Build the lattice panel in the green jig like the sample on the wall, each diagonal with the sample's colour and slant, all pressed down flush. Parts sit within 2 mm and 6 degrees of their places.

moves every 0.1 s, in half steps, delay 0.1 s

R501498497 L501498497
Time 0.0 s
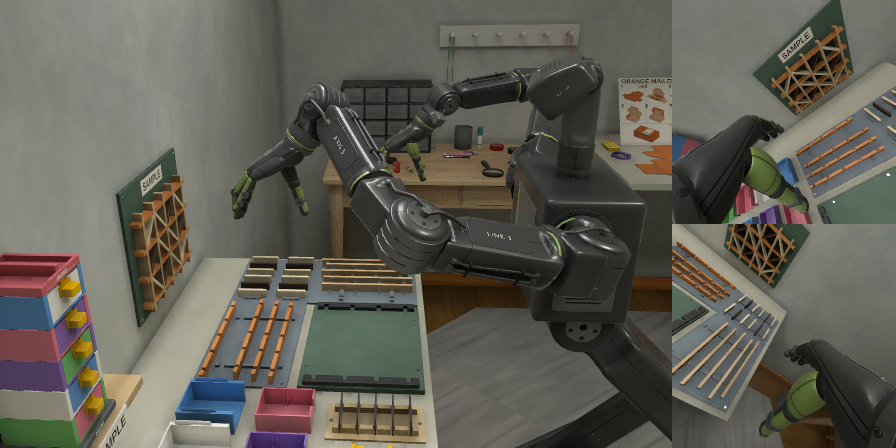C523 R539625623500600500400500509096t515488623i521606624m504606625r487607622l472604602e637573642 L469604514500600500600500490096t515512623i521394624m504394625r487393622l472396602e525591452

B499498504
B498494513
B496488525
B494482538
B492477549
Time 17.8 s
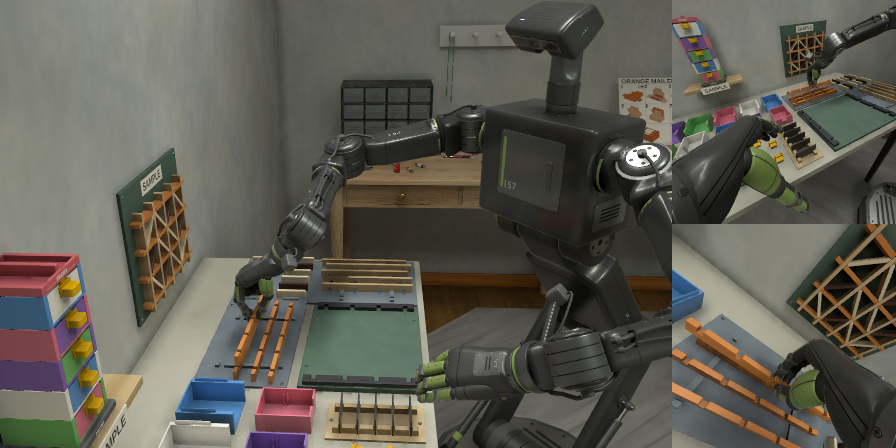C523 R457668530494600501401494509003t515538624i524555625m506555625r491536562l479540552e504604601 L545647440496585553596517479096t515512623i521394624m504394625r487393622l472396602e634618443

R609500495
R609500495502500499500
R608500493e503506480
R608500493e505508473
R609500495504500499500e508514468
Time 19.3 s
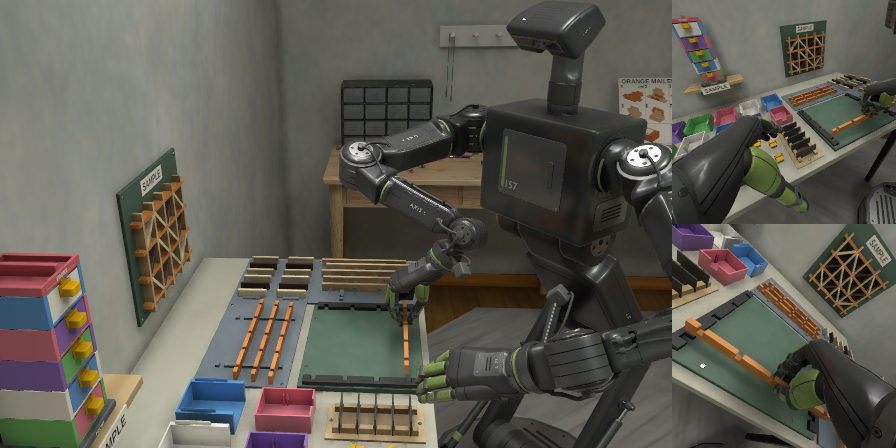C523 R534671525494600504400494508002t515538624i524555625m506555625r491536562l479540552e512602574 L545647439496585553596517479096t515512623i521394624m504394625r487393622l472396602e634618443

R501500502
hold
hold
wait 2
R500498500
hold
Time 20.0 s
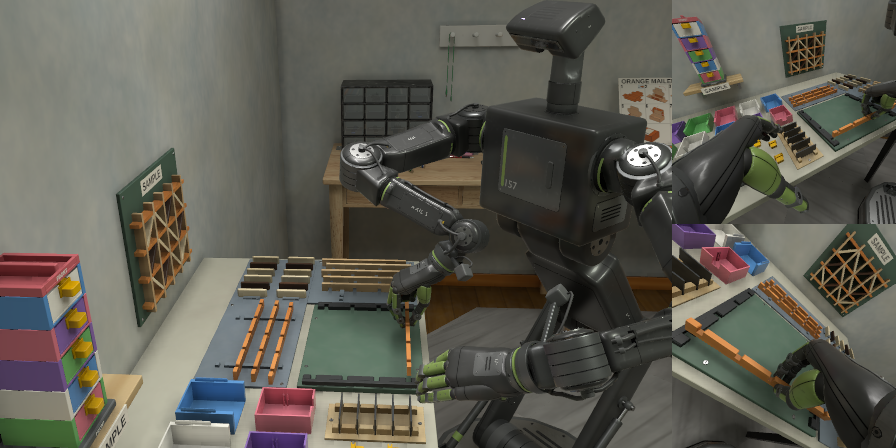C523 R534671525495600504400494508002t515538624i524555625m506555625r491536562l479540552e512603574 L545647439496585553596517479096t515512623i521394624m504394625r487393622l472396602e634618443

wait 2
R499500504
R499504504501500502500
R499508504503500501500
R499510503
R499510503500498500500
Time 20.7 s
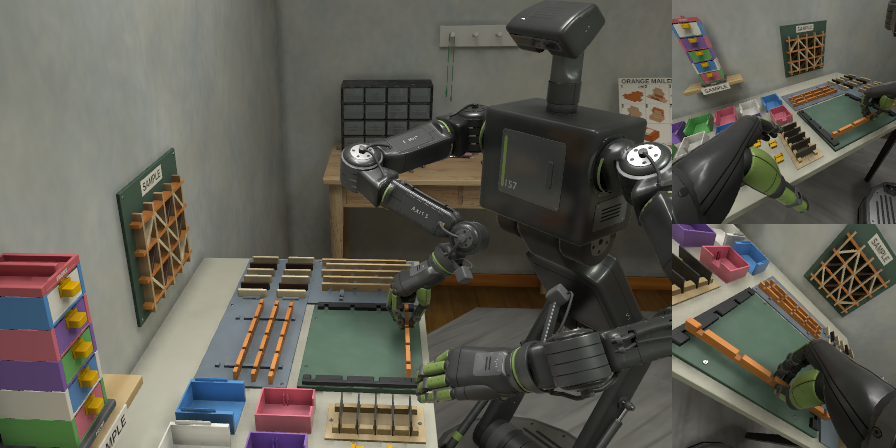C523 R534672525494600505400494508002t515538624i524555625m506555625r491536562l479540552e513603573 L545647439496585553596517479096t515512623i521394624m504394625r487393622l472396602e634618443

R501510502
R501506502
R500504500
R500506500496500501500
R501508502
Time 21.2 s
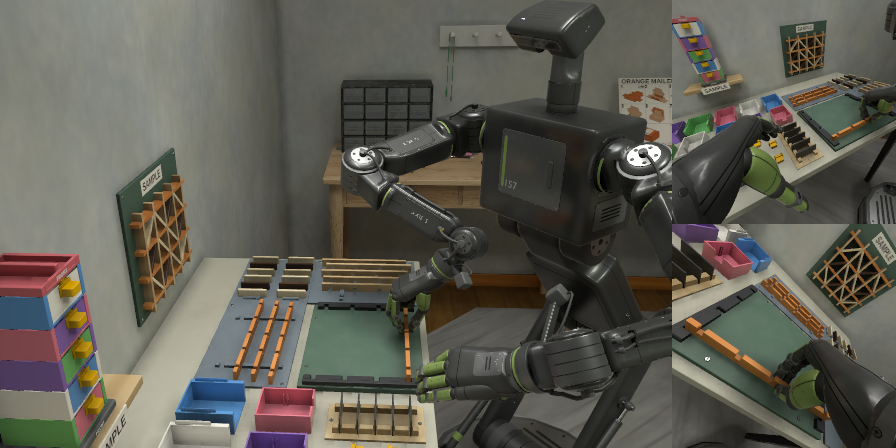C523 R534675525494600505400494507002t515538624i524555625m506555625r491536562l479540552e513605573 L545647439496585553596517479096t515512623i521394624m504394625r487393622l472396602e634618443

R501508504496500499500
R501508504496500499500
hold
hold
hold
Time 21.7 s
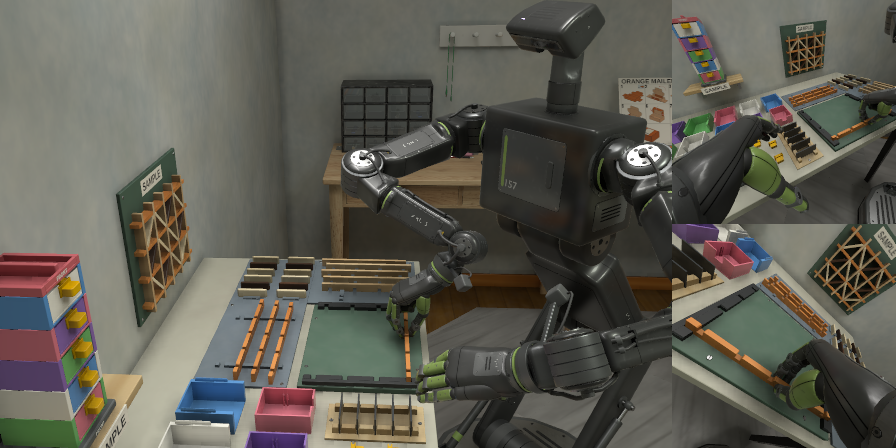C523 R534677525494600502400494507002t515538624i524555625m506555625r491536562l479540552e513606574 L545647440496585553596517479096t515512623i521394624m504394625r487393622l472396602e634618443

Rt501511496i499494498m500494497
R499496503t501500500i500499500m500499500
Rt500498500i500502500m500502500
R501494502t500497500i500504500m500504500
R501486504t500496500i500506500m500507500r500501501l500500502
R501478504t500496500m500505500r500503502l500499503
R501470502t500498500l500499503
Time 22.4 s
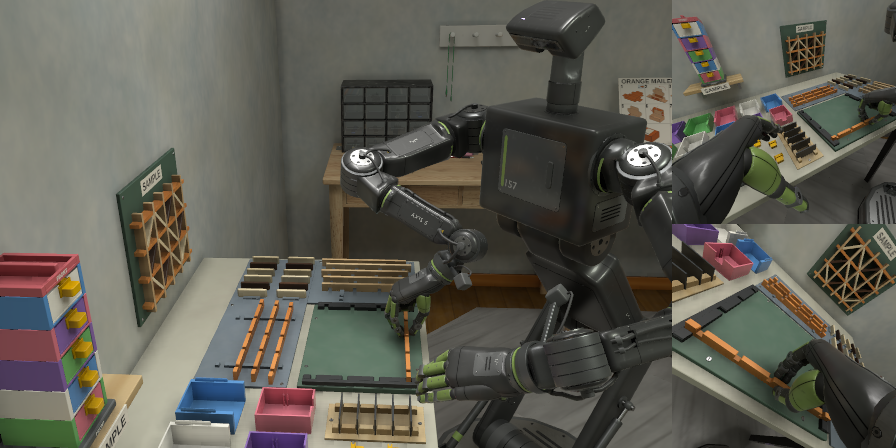C523 R534676525494600502400494507011t515534624i524560625m506560626r491536563l479540553e513606574 L545647439496585553596517479096t515512623i521394624m504394625r487393622l472396602e634618443

R497466503r500503502l499500504
R479470506l500500503e488474515
R456478507500502500500l500500503e485474524
R429488510r499501501e478474544
R409494511e475474556
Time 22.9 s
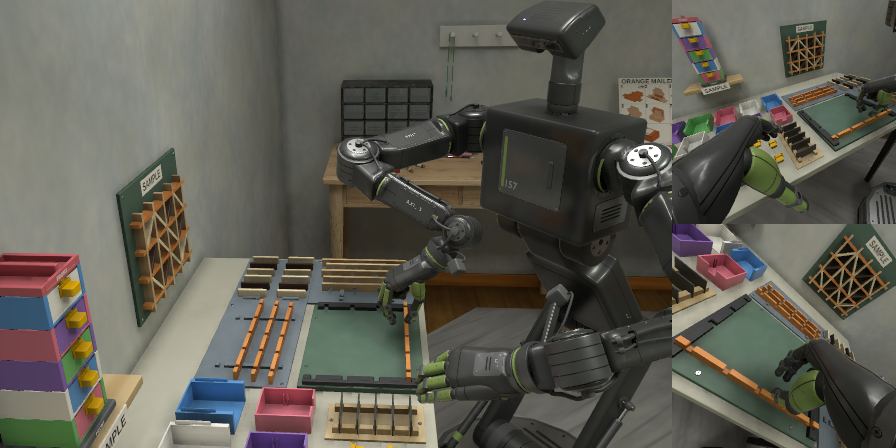C523 R529669525494600502400494507016t515531624i524562626m506562626r491540565l479539558e510600578 L545647439496585553596517479096t515512623i521394624m504394625r487393622l472396602e634618443

R400498512
R400498512
R400496512497500499500
R401498514e489486546
R401498514
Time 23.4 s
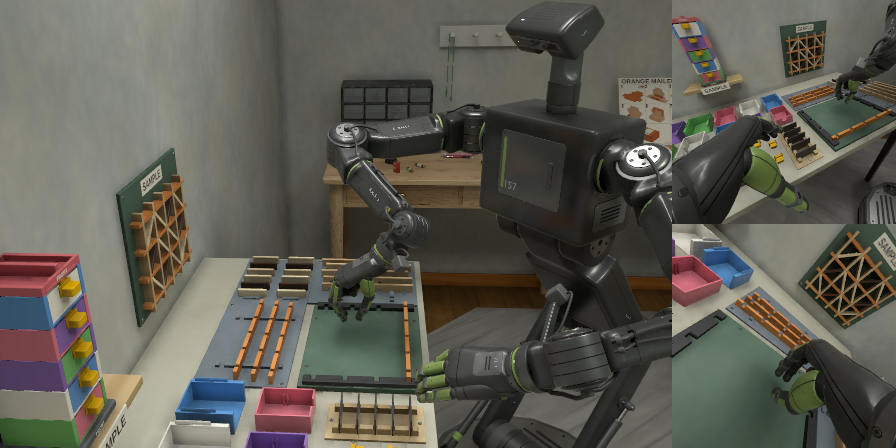C523 R503668528495600502400495508016t515531624i524562626m506562626r490540566l479539559e505595593 L545647439496585553596517479096t515512623i521394624m504394625r487393622l472396602e634618443

R400498512
R400498512498502501500
R401500514e498498518
R401504514
R403506513
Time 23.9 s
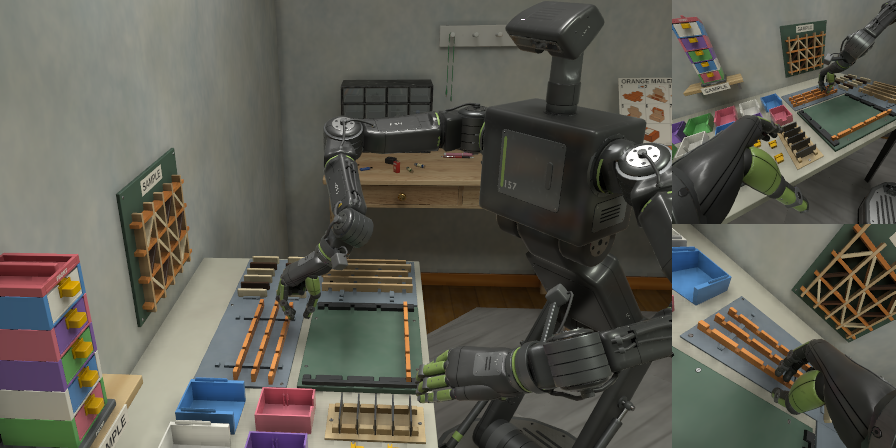C523 R478668531495600501400495508016t515531624i524562626m506562626r490540566l479539559e504594601 L545647439496585553596517479096t515512623i521394624m504394625r487393622l472396602e634618443

R415510511
R429512510
R451514507
R472512504
R488506502
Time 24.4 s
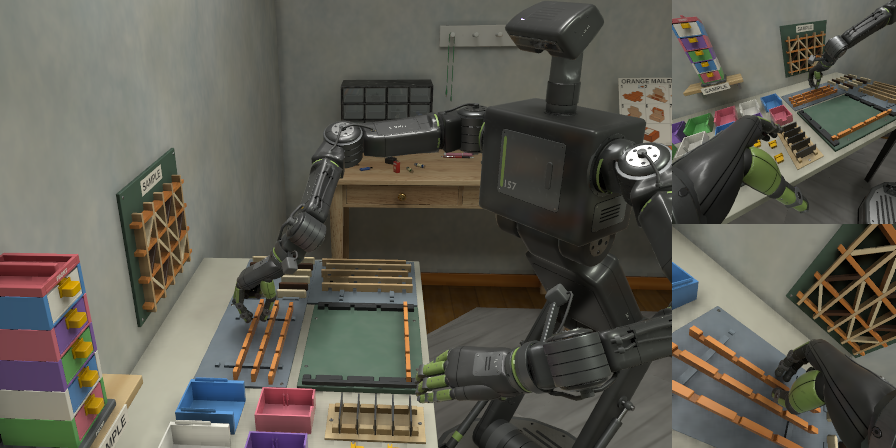C523 R453672534495600501400495508016t515531624i524562626m506562626r490540566l479539559e504597600 L545647440496585553596517479096t515512623i521394624m504394625r487393622l472396602e634618443

hold
hold
hold
hold
R501510502499502498500
